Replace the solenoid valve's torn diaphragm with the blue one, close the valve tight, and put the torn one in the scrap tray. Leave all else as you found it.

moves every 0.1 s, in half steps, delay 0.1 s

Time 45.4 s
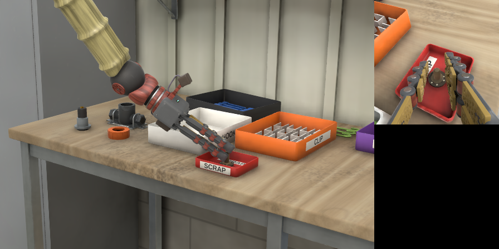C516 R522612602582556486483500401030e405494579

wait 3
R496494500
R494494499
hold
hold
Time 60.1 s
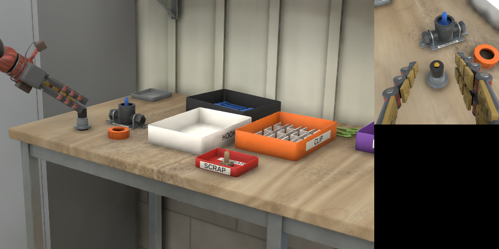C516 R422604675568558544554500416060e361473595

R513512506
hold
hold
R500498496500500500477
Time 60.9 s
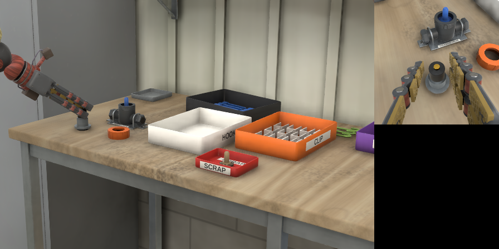C516 R425608677568558544554500416039e363476598

hold
hold
hold
R502496497500500500495
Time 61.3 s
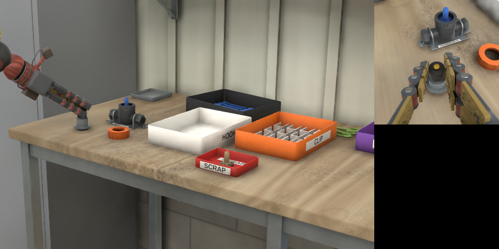C516 R425608677568558544554499416024e363476598

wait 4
R499498497
hold
hold
R501474498
R503446499
R511414502
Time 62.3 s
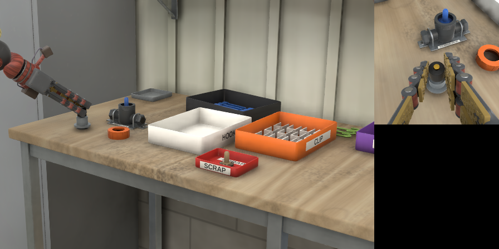C516 R425605677568558544555499416024e363475598

R520402505502502501500
R543406517502504501500
R566422526500508500500
R589452535498510499500
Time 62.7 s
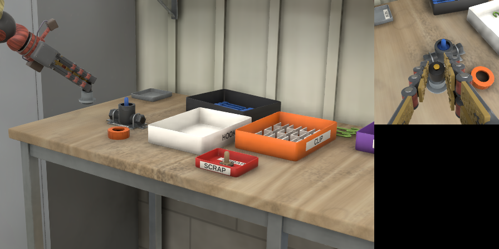C516 R431587679569558543553500415024e362465590

R597474541501510498500
R594488539501508498500
R580494530501508498500
R553506516501506498500
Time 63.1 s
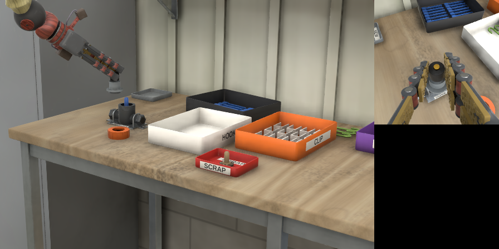C516 R450583688571559538548500412024e369465596

R528518508
R509514501
R501504498
hold
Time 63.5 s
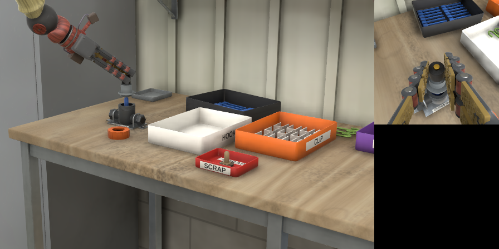C516 R455586690573558537546500411024e373468601

hold
R499506497
R501516498
R501526498
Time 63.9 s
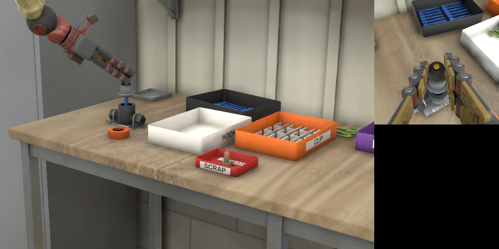C516 R455587690572558537546500411024e373469601

R501528498
R499524497
R499516497
hold
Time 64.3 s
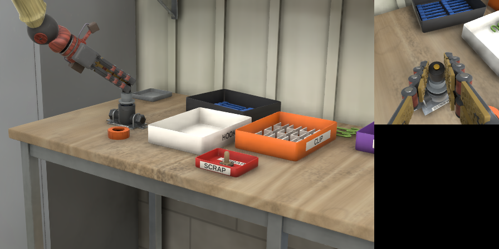C516 R456593690573558537546500411024e375473603

hold
hold
R499496497
hold
R499500497
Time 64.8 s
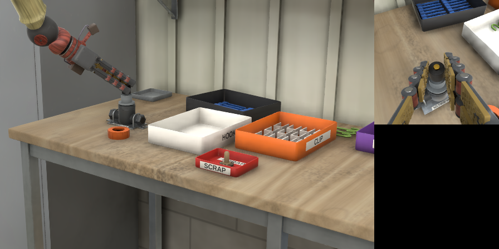C516 R455593690572558537546500411024e375473603

R499502497500500500522
hold
hold
hold
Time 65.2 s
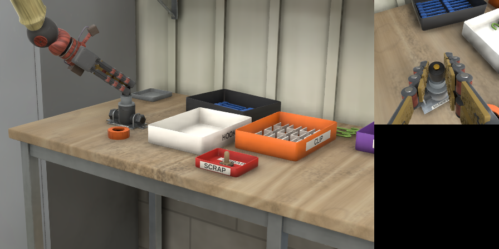C516 R455594690572558537546500411026e375474604

hold
hold
hold
hold
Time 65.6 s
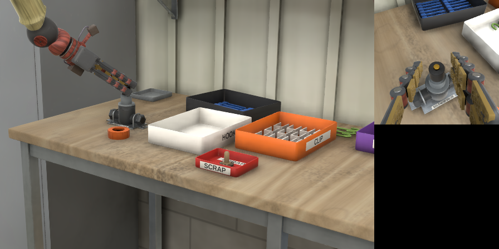C516 R455594690572558537546500411046e375474604

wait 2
R493476493
R485456486
R480444476499502506500
R484454462493502515534
R498472454488504523500
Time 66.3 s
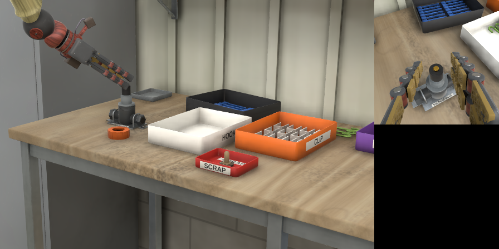C516 R453588688572559537545500411046e372468600

R508494449484504530500
R511512448484506535500
R512518449483506536500
R510524452484504535500
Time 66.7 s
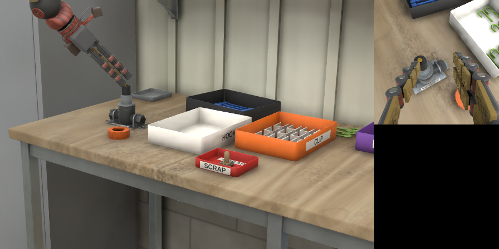C516 R453585678560574529543500410058e375458596

R508526456484504535500
R504530458485504533500
R503532464486504534500
R502536466486504534500
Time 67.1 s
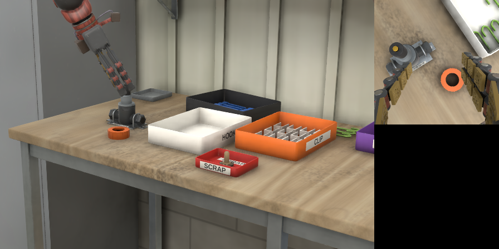C516 R455590670542589518540500409080e384453599

R500538469485504536500
R498544473485504536500
R496546476485504536500
R496544479487504532500
